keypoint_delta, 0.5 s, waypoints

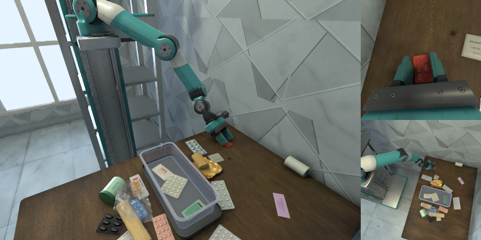R 203 507 669, 56 62 -54, -69 0 -72, 36. Camera 529, -1 51 86, 100 1 0

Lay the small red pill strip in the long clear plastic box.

R489447486496501496502501503
